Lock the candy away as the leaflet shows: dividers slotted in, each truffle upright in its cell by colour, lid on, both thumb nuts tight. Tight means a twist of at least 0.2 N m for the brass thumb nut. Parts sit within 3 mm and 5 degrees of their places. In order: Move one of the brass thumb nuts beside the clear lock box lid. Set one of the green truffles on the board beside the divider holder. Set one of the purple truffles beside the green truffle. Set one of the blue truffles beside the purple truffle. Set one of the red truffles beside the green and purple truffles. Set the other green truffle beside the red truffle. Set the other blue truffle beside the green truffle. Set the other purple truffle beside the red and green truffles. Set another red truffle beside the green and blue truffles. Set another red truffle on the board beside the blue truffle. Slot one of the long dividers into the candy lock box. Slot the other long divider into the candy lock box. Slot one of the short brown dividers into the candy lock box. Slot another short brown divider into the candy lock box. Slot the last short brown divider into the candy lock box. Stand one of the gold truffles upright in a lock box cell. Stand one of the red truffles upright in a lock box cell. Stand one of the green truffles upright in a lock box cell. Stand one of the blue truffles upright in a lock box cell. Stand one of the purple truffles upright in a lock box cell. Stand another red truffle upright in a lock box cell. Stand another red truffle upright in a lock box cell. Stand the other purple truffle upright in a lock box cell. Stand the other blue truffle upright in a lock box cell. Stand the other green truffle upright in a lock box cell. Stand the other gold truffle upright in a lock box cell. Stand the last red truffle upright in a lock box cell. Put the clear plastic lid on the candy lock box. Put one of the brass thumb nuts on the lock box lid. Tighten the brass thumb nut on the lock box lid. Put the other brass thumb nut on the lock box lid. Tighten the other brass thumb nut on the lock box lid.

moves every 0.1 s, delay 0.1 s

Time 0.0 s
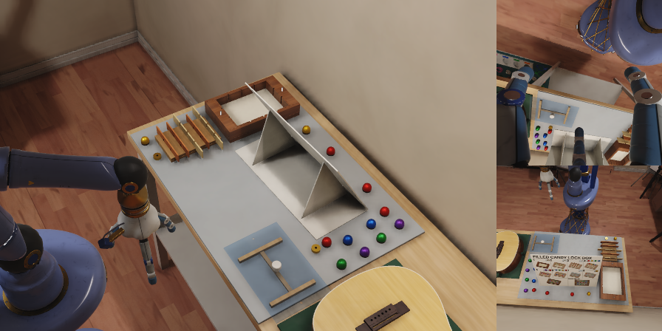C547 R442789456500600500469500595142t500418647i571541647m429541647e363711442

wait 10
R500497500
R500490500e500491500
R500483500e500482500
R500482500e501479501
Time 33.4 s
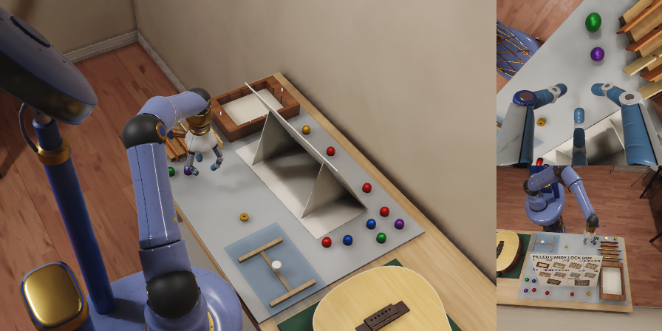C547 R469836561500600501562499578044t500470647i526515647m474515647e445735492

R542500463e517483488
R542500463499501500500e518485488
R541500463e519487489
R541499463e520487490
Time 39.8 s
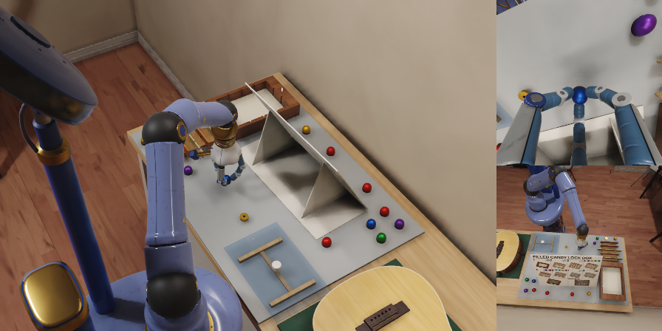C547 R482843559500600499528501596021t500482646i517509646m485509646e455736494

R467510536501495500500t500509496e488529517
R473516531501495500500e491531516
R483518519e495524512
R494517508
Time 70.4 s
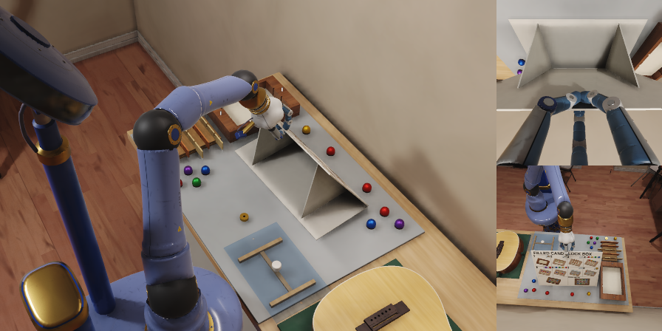C547 R522795556542586529487474596000t500496645i505505646m490506645e454716473

R488504494
R493504497m522487484
hold
hold
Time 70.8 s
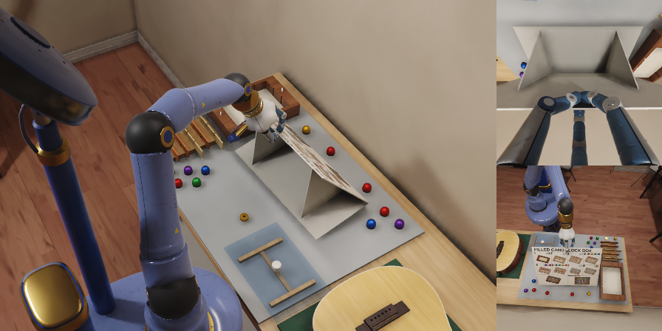C547 R519794554542586529487474596000t500496645i505505646m490506644e452714471

R500500501500500500500
hold
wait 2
R500501500
R500500500
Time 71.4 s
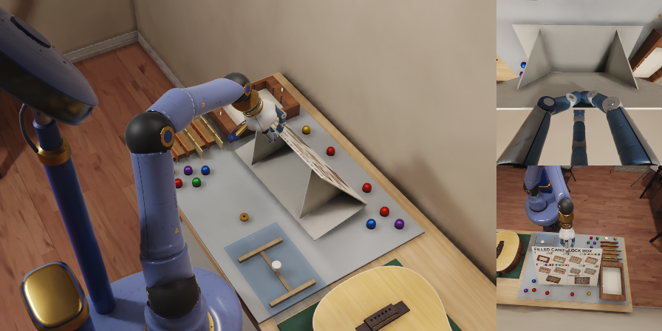C547 R519794555542586529487474596000t500496645i505504645m490505644e452714470

Rt500518487
Ri477485480
Rt500517487i477486480
Rt500516488i478487481
Rt500506493i488493489m514492491
Rt500487499i507505498m497502499
Rt500473501i522514502m485509502
Ri523516503m483511503
Rt500481502i520512503m483511503
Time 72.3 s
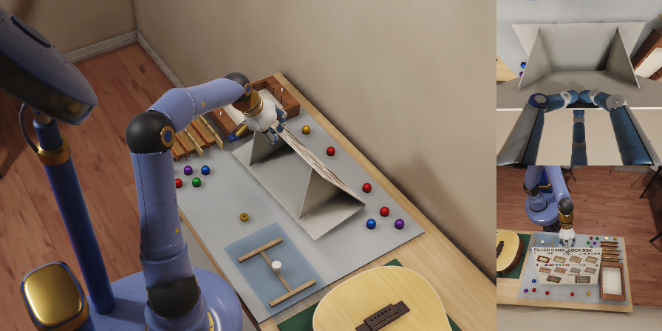C547 R519794555542586529487474596012t500485644i510507644m487507644e452714470

Rt500494501i508504501m489507501
hold
Rt500501501i499499500m501499500
Ri499498500m504497500
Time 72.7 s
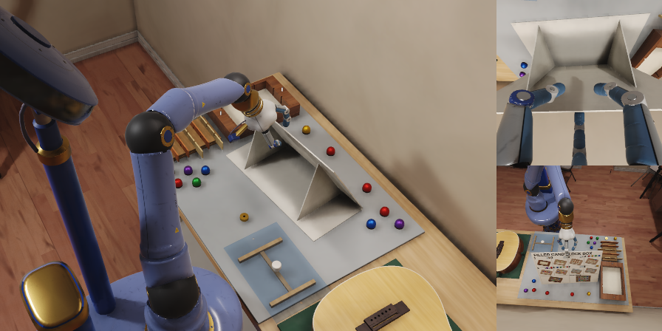C547 R519794555542586529487474596052t500467646i528518647m469518647e452714470

Rt500501500i499498500
Rt500501500
Ri499499500m502499500
Rt500502500
hold
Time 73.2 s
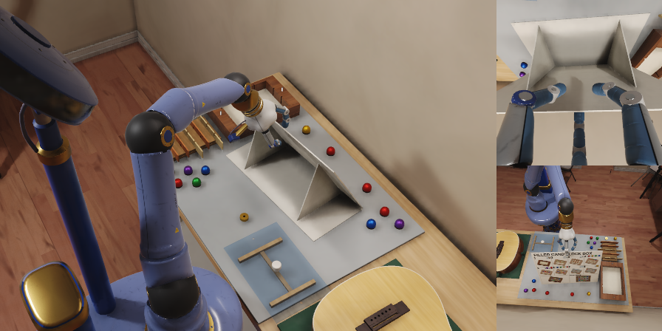C547 R519794555542586529487474596045t500470647i526516647m474515647e452714470

Rt500501500
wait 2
R499499499
R496495498
R493491496499500501500
R492486494m501500499
R492483494m501499499
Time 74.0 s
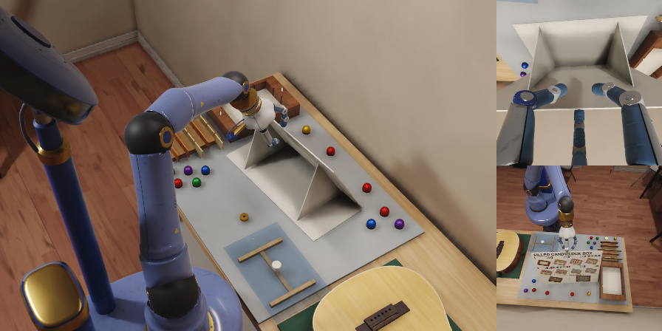C547 R517792554541587528487475596045t500470647i526516647m473516647e452713469

R493486494
R495490496
R498494498500501500500
hold
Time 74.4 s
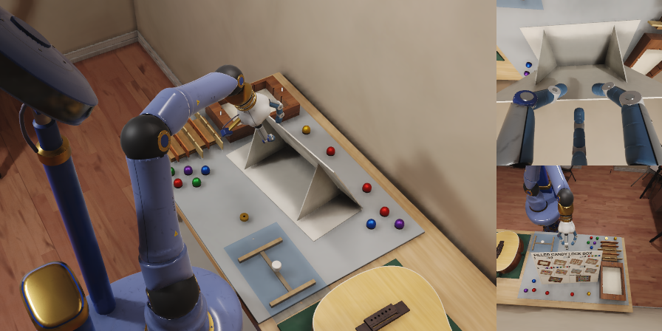C547 R514786551541587528487475596044t500470647i526516647m474515646e451711464

hold
hold
R508496491498497501500
R517492481496495502500
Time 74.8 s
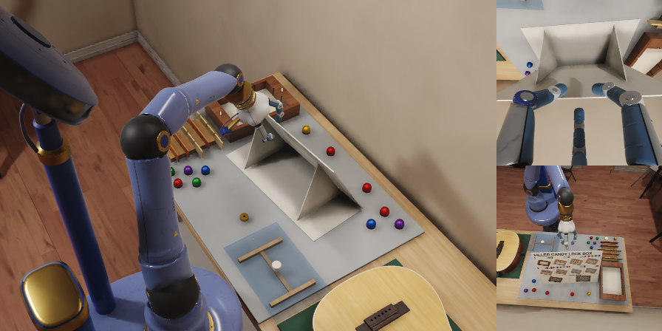C547 R514786551541587528487475596044t500470647i526516647m474515646e451711464

R526493471496495502500
R532497465496494502500
R535499461495494502500
R535499460495493503500
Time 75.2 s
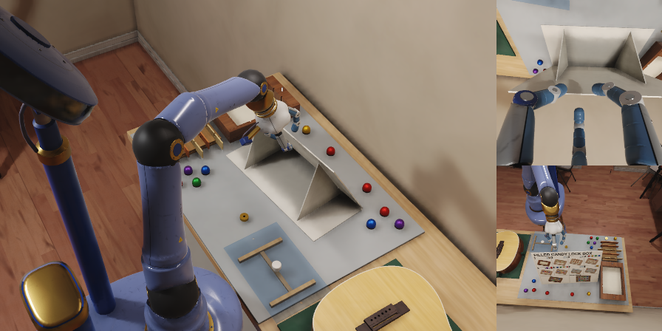C547 R529783535535590525478482596044t500470647i526516647m474515646e460706455

R534499461495493503500
R535499461494493503500
R535500461494493502500e512501499
R535501461494493502500
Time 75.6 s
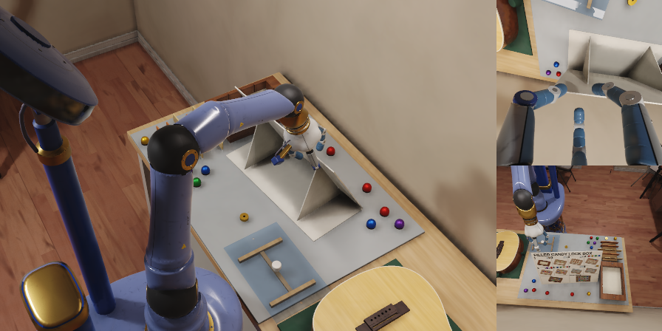C547 R544783518529593521468488594044t500470647i526516647m474515646e467705451

R536503463494492503500
R538507467494492503500
R539517473493491503500
R538526481493490504500
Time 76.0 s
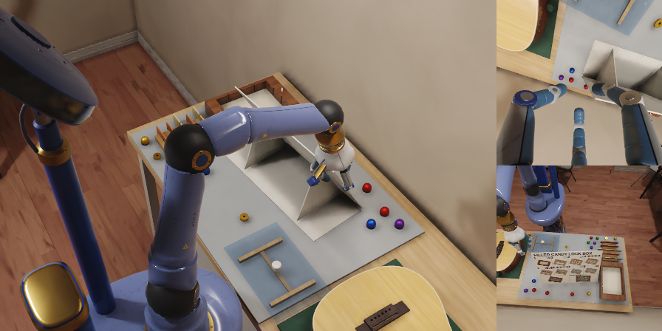C547 R559786504522596516458494591044t500470647i526516647m474515646e473707454

R535534494494489504500
R530540505495490504500
R524543513496491504500
R520544519496491503500e530533527
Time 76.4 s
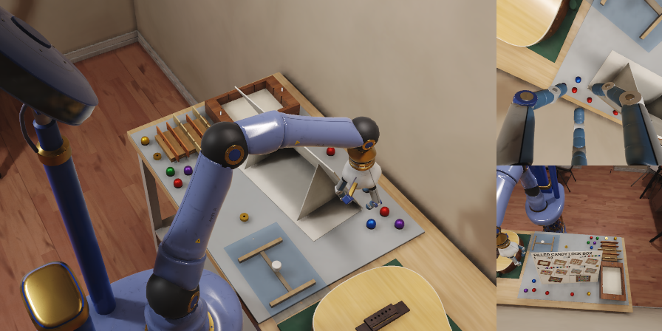C547 R573802503513599510445499583044t500470647i526516647m474515646e489717466

R517544522496492503500e527536526
R516544523497493503500e528538522
R516545523497493503500
R516544523497492502500
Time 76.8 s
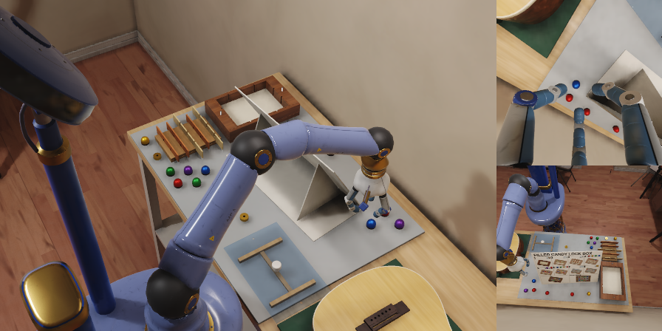C547 R581825513505600504434500575044t500470647i526516647m474515646e507739479

R515541523498492502500
R514537521498494502500
R511528515498496502500
R506518510499497501500
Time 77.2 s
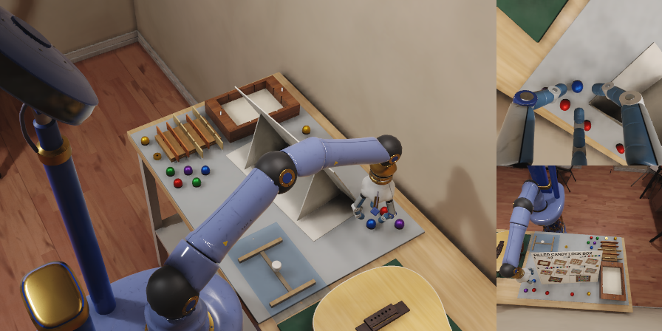C547 R587841521499600500427500568044t500470647i526516647m474515646e518759482

R502508506
hold
hold
hold
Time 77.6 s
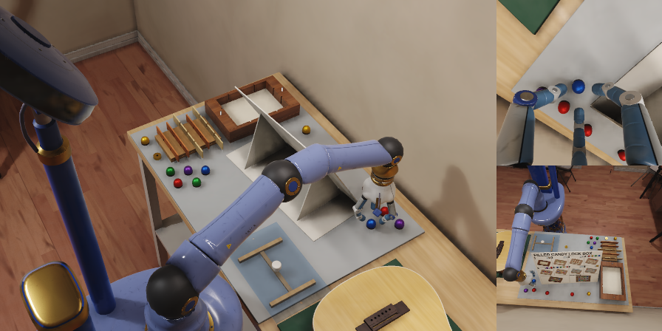C547 R588843522499600500426500567044t500470647i526516647m474515646e519762482

hold
hold
R501510501t500503500i497498500m502499500
R502521501500499499500t500505500i495497500m504498500
R502522501t500505500
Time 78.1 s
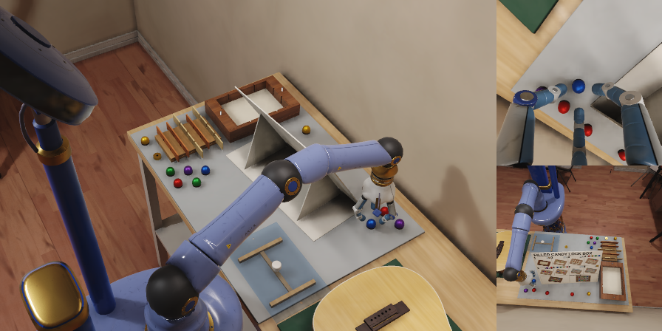C547 R588845522500600500426500567044t500470647i526515647m474515646e519763482

R501516500t500505500i495497500m504498500
R500508500t500505500i495497500m504498500
R500503500t500505500i495497500m504498500
Rt500505500i495497500m504498500
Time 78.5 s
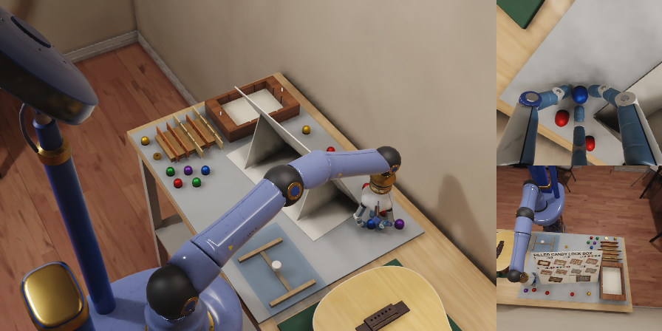C547 R588852522500600500426500567030t500478647i520511647m479512646e520767483

Rt500505500i495497500m504498500
Rt500505500i495497500m504498500
Rt500500499i499499499m504498500
Rt500503499i495497498m503498499
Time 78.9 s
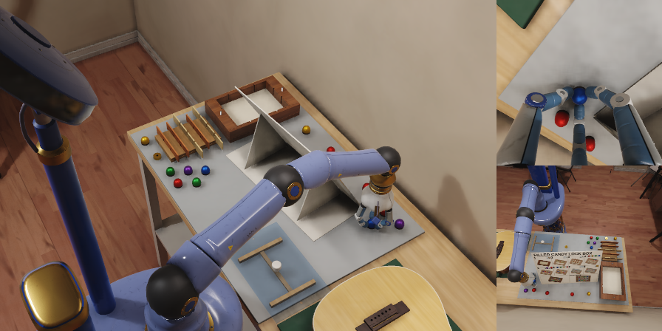C547 R588852522501600500426500567023t500482647i516510648m483510647e520767483

Rt500507497i491494495m507496496
Rt500509496i489493494m508495495
hold
R500497500i490494495
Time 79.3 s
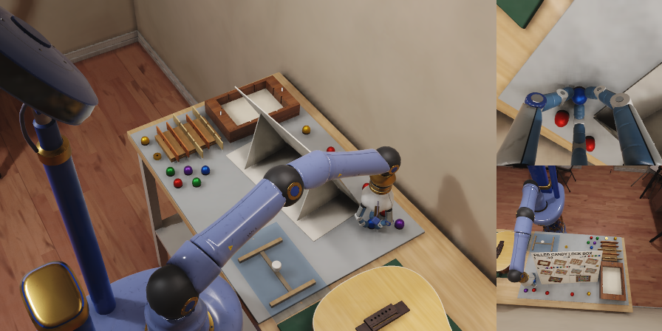C547 R588852522500600500426500567021t500482646i515509647m484509646e520767483

R499486498t500507497
R497475494
R490478478500499500500e485464499
R482488462500497500500e479453496
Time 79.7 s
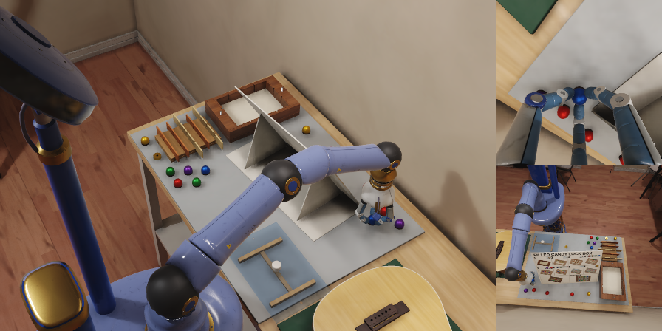C547 R587845520501600500425500566021t500482646i515509647m483509646e519762482

R472495459500497501500e476453493
R463498463499497501500t500509496i489492494m510495495
R456500470499497501500t500510496i488492494m511494495
R452500478499497501500i487491493m512494494
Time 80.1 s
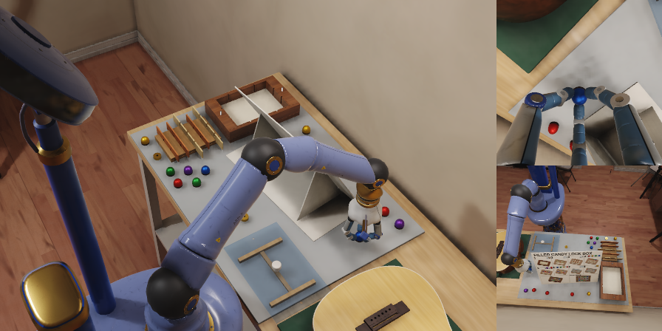C547 R574843503501600501422500563020t500482646i515509647m484509646e508741480

R450500485499497500500
R448500492499497500500
R448500502499497501500e470481499
R449500512499497501500e470487503
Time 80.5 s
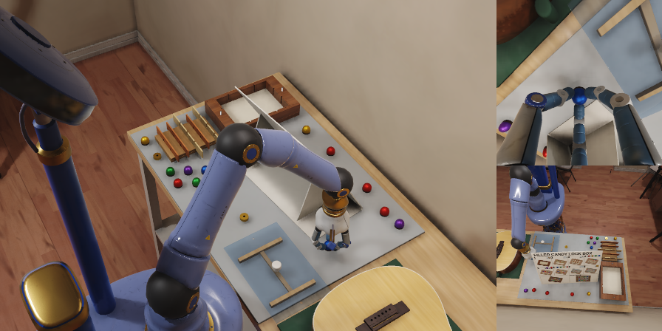C547 R549843498501600501419501559020t500483646i515509647m484509646e492725475

R452501521499497501500e471491505
R455500527499497501500t500509496i488492494m510495495e474495508
R458500532t500508497i490493495m509495496e475498510
R461500535500498501500t500507497i491494495m508496497e476502511
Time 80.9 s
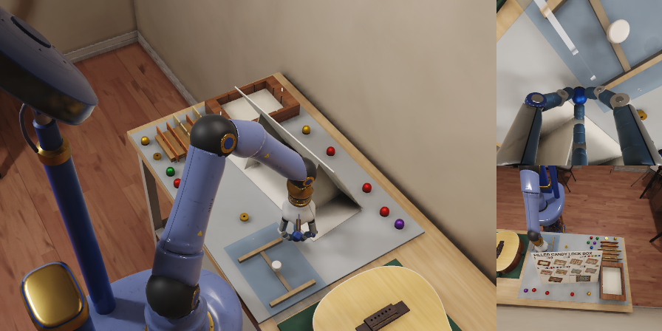C547 R531843507501600500417501556020t500483646i515509647m484509646e483722477

R463500536500497501500
R463500537500497501500
R463500538500497500500
R463500538
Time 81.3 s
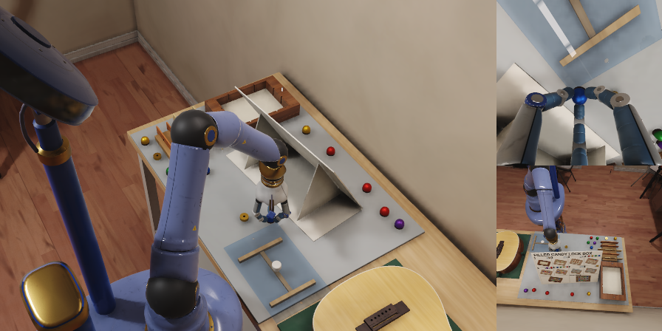C547 R514844523501600499415501553020t500482647i515509647m484509646e473724482

R463500537501498501500e478509512
R463500537501497501500
R463499538500497500500
R463500537500497500500
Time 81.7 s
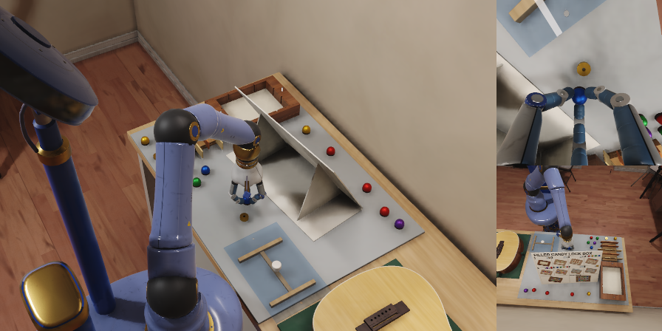C547 R497844540500600500413501550020t500482647i515509647m484509646e463728487

R463501537
R464503537501498500500t500508497i490493495m509495496
R467510533501497500500t500509496i489492494m510494495e484521515
R473516528t500510495i487491493m512494494e487523515
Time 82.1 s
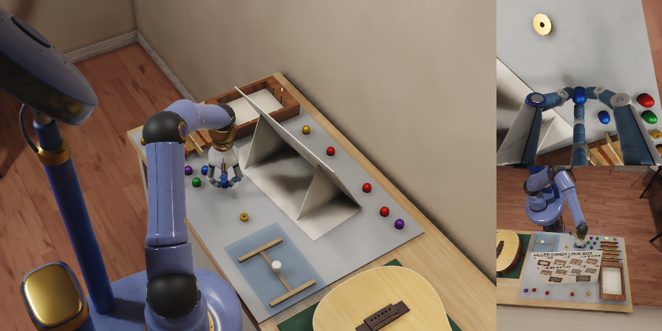C547 R481845556501600499411501547020t500482647i515509647m484509646e455735493

R484518517501499501500e494518511
R494516506
R499509501t500508496i489493494m509494495
R500503500t500507497i491494495m507495496
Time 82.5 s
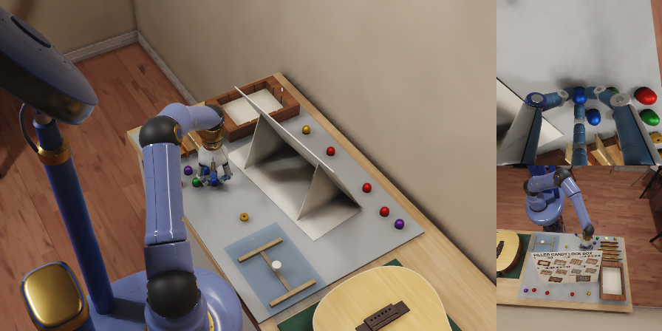C547 R475852562500600499411500545020t500483646i516509647m484509646e452744499

Ri490493495m508495496
Rt500509497i489493495m509495496
Rt500510496i488492494m511494495
Ri487492494
Rt500507497i490494495m508495496
Rt500502499i497498499m503498499
Rt500499500i501500500m499500500
Rt500499500i501501500m499501500
Rt500498500i502501500m498501500
Rt500498500i502501500m498501500
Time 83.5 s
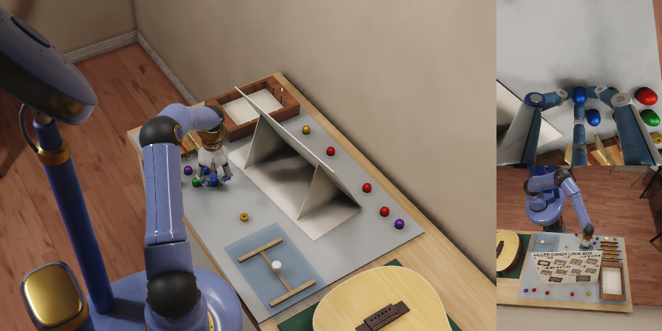C547 R475852562500600500411500545024t500481647i517510647m483510646e452743499

Rt500494500i506503500m495503500
Rt500493500i506503499m494503500
Rt500495500i504502500m496502501
Rt500498500
